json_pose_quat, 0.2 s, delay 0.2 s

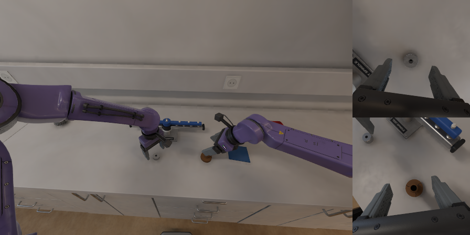R 463 -146 107, 30 44 -85, 83 -56 0, 80. L 464 106 57, 0 0 -100, -68 73 0, 76. Base. Camera 134 1 573, 74 1 -67, 1 -100 0
{"right": {"position": [0.463, -0.146, 0.107], "rotation": [0.129, -0.849, -0.450, -0.245], "gripper": 0.080}, "left": {"position": [0.464, 0.106, 0.057], "rotation": [0.001, 0.368, -0.930, 0.001], "gripper": 0.076}, "base": [0.000, 0.000, 0.000]}

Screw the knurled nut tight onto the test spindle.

{"left": {"position": [0.463, 0.106, 0.036], "rotation": [0.001, 0.369, -0.930, 0.001], "gripper": 0.054}}
